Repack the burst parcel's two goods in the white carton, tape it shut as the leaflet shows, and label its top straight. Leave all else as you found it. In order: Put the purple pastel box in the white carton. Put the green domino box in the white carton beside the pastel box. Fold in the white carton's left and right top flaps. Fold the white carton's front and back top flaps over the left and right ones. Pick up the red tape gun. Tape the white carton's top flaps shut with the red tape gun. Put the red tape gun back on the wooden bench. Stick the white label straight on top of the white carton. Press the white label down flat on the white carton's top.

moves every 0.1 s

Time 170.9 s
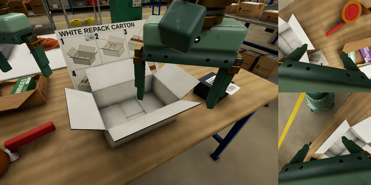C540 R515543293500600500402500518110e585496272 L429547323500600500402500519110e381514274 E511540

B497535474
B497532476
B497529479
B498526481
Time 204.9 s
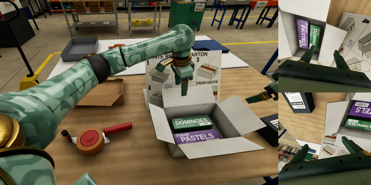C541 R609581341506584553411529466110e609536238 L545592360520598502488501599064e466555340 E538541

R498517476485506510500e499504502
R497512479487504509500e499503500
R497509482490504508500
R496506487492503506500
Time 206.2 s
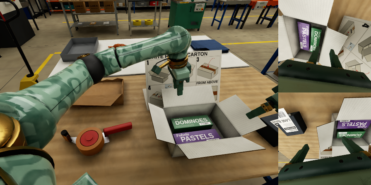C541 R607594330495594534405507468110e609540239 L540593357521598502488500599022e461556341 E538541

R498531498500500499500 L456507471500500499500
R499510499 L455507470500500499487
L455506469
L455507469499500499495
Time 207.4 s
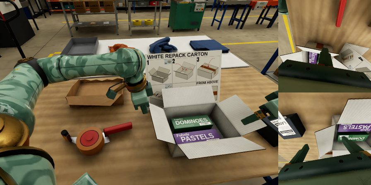C541 R607599330496594534405508468110e609544239 L506599334524597502488501599000e421556335 E538541

R491512509 L500523500501500495500
R491518506 L506517502501500493500
R493520501 L514505503501500492500
R491512498 L522492502501500492500
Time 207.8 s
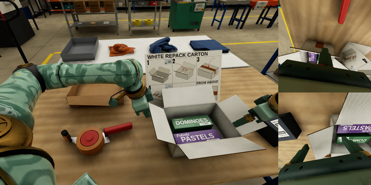C541 R603607333496594534405507469110e606548241 L511606335534594504488501599000e419560333 E538541

R486501498 L527485502501500492500
R482493497 L530484504501500492500
R476490497 L532487504501500492500
R473488497 L533493504501500492500
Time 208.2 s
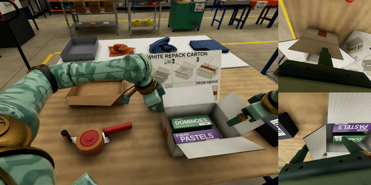C541 R595604332497594535405509469110e607546241 L524600337545589505488501599000e426562335 E538541

R472489497 L532499504502500492500
R472491497 L530507503502500492500e518519498
R472493497 L530513503501500492500
R472497496 L527518503501500493500
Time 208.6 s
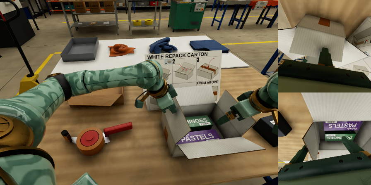C541 R584601330497594534405508469110e607544242 L537604339555584506488501599000e435570335 E538541

R473501497 L523522502
R474505497 L516526501
R475509497 L510528500500500499500
R476513497 L504520500
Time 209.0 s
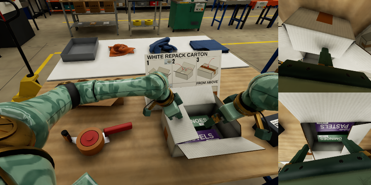C541 R573604329497594534405508469110e605543244 L544614340557582507488501599000e440577333 E538541

R478517497
R482520498e495507504
R485523498 L497498501500500501500
R488525498 L492483508500500502500
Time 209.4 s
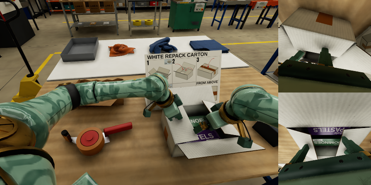C541 R566613328497594534405508469110e602547246 L544613340557582506488500599000e441578333 E538541

R491525498 L486467517
R494516498 L486463525499500502500
R496507499 L487469533499500503500
L490479545500500503500
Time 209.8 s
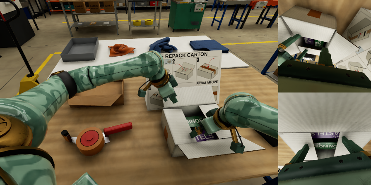C541 R564618328497594534405508469110e601551247 L538599353554584506488500599000e438569337 E538541

L492488552500500503500
L492492556499500503500
L492494554500500503500
L494505541500499502500
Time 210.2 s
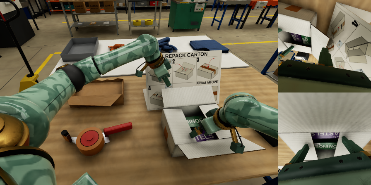C541 R564618328496594534405508469110e601551247 L535596376550586505488501599000e444564339 E538541

L496517526
L498527511501500501500
L499529498501500501500
L502513486
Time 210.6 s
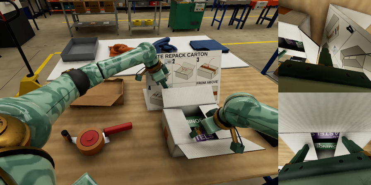C541 R564618328496594534405508468110e601551247 L535607379549587505488501599000e447568338 E538541

L503493478
L503484473
L504486468
L506490465
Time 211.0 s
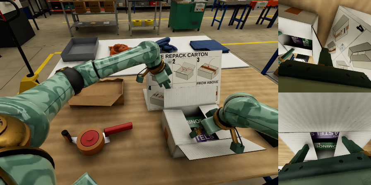C541 R564618328496594534405508468110e601551247 L536600368549587506487500599000e443566338 E538541

L506495464
R500500500 L506499465
L505505465
L505512466
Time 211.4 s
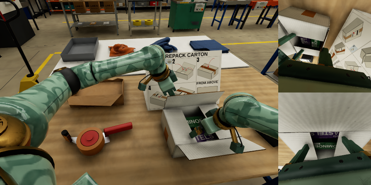C541 R564618328496594534405508468110e601551247 L538600354549587506487500599000e441566338 E538541

L505519467
L504522473
L503525479
L501527486
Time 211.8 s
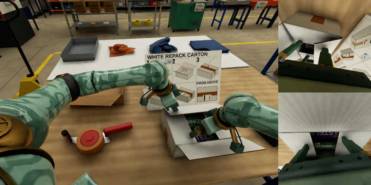C541 R564618328496594534405508468110e601551247 L540609344549587506487500599000e441571336 E538541

L500526493
L499516497
L499507500
hold
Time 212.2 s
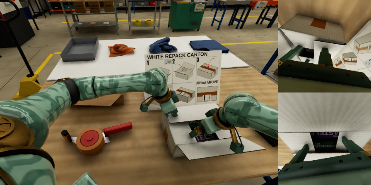C541 R563618328496594534405507468110e601551247 L540614343550587505488501599000e440574335 E538541

hold
R501481494501497501488
R503462487502494503460
R509457478503489505460
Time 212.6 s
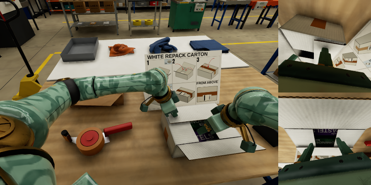C541 R564608324491593536408506462066e605547244 L540614343550587505488501599000e440574335 E538541

R514462470505483506460 L499502500
R519471463506479508465
R521481457506478509472
R521491454506478509500
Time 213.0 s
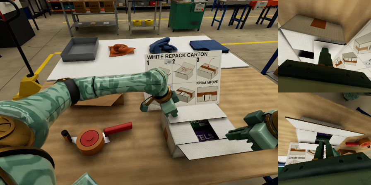C541 R572597307470587538423501437009e618546223 L540614343550587505488501599000e440574335 E538541

R520499454506479508492
R516509464505483506500
R511518477503489504500
R505524490501494502500
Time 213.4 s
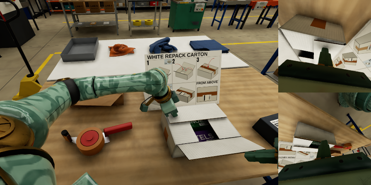C541 R579602294455582536438501422000e623554205 L540614343550587505488501599000e440574335 E538541

R502524501
R499512513
R497496521
R497487526
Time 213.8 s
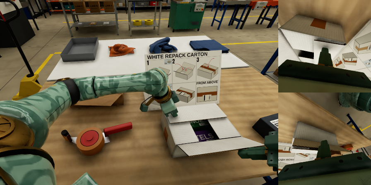C541 R578606299455582535439500421000e622557209 L540614343550587505488501599000e440574335 E538541

R497485529
R496486532e492491529
R496490533e490492530 L499502500500500500500
R496498533
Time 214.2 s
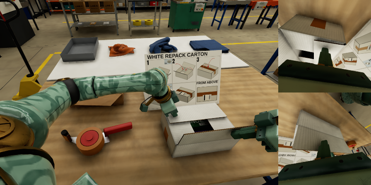C541 R576600314455582535439500421000e618554222 L540614343550586506488500599000e440574335 E538541

R497505532
R497511531
R497516529
R497521526
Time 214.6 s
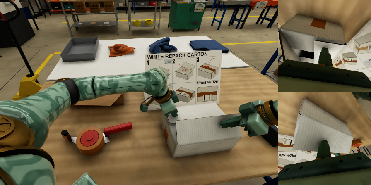C541 R575605327454582535439500421000e611556234 L540614343550586506488501599000e440574335 E538541

R498523522
R499524517
R499523512
R499516506
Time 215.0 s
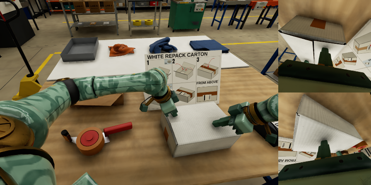C541 R574614333455582535439500421000e604561241 L539614343550586506488500599000e440574335 E538541

hold
hold
hold
R501485497 L498483503
R503468495 L496463507
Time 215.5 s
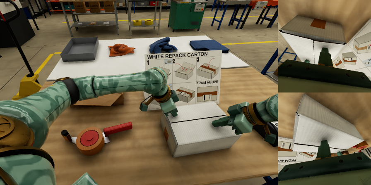C541 R574612333455582535439500421000e604561241 L539611343550587506488501599000e440573335 E538541

R508458493e513475492 L490452509
R513455492 L484451508
R518453491 L480456506500503500500
R518456492 L479467503500509500510
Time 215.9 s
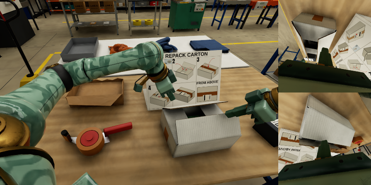C541 R579593329455582535438500421000e609550237 L533591347550587505490500599000e435562338 E538541

R511472495 L480484499500518500509
L480500496500526500504
L480508495500529501500
R500500500 L480509494500529501506
